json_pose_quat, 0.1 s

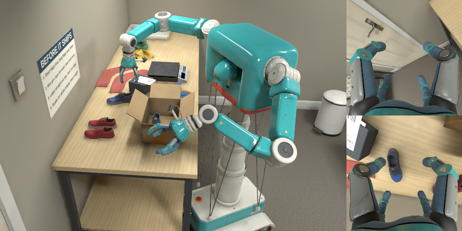R 471 -414 181, 3 -4 -100, 87 50 0, 91, tips 0 -52 123, 52 0 123, 0 52 123, -52 0 123. L 573 284 267, 86 -17 -48, -24 -97 -9, 92, tips 0 53 123, 52 0 123, 0 -53 123, -53 0 123. Base. Camera 892 1138 997, -34 -76 -56, -92 40 1
{"right": {"position": [0.471, -0.414, 0.181], "rotation": [0.020, 0.499, 0.866, -0.009], "gripper": 0.091, "thumb": [0.000, -0.052, 0.123], "index": [0.052, 0.000, 0.123], "middle": [0.000, 0.052, 0.123], "ring": [-0.052, 0.000, 0.123]}, "left": {"position": [0.573, 0.284, 0.267], "rotation": [0.025, 0.851, -0.127, 0.509], "gripper": 0.092, "thumb": [0.000, 0.053, 0.123], "index": [0.052, 0.000, 0.123], "middle": [0.000, -0.053, 0.123], "ring": [-0.053, 0.000, 0.123]}, "base": [0.000, 0.000, 0.000]}

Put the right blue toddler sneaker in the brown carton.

{"right": {"position": [0.491, -0.461, 0.156], "rotation": [0.033, 0.455, 0.890, 0.005], "gripper": 0.092, "thumb": [0.000, -0.053, 0.123], "index": [0.053, 0.000, 0.123]}, "left": {"gripper": 0.093, "index": [0.053, 0.000, 0.123]}}
